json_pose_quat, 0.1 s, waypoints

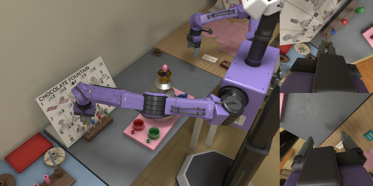R 410 -320 171, 0 0 -100, 66 -75 0, 94. L 651 438 132, 5 1 -100, -90 -42 -5, 14. Base. Camera 31 993 1116, 36 -61 -71, -87 -50 0
{"right": {"position": [0.410, -0.320, 0.171], "rotation": [0.000, -0.936, -0.353, -0.001], "gripper": 0.094}, "left": {"position": [0.651, 0.438, 0.132], "rotation": [0.020, -0.843, 0.537, -0.019], "gripper": 0.014}, "base": [0.000, 0.000, 0.000]}

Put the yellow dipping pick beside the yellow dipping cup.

{"right": {"position": [0.411, -0.319, 0.172], "rotation": [0.003, -0.935, -0.354, -0.002]}, "left": {"position": [0.656, 0.430, 0.192], "rotation": [0.021, -0.842, 0.539, -0.019], "gripper": 0.000}, "base": [0.000, 0.000, 0.001]}
